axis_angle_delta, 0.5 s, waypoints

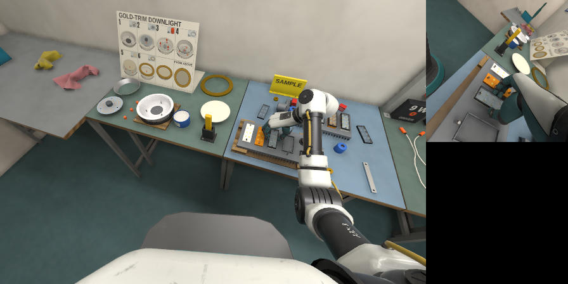R 510 -219 52, 0 -3 -100, 25 97 -3, 28, tips 15 22 124, 23 65 124, 6 65 124, -11 43 57, -22 42 52. Base. Camera 66 4 646, 56 4 -83, 7 -100 0

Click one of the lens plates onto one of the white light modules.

position: 0.2 -0.1 0.0; rotation: 0.15 0.88 -0.46 0.1; gripper: 1.2; thumb: 0.0 1.5 -0.2; index: -0.1 -0.6 0.0; middle: 0.0 -0.6 -0.1; ring: 0.0 -0.1 0.2; little: 0.1 -0.1 0.2
base: 0.0 0.0 0.0
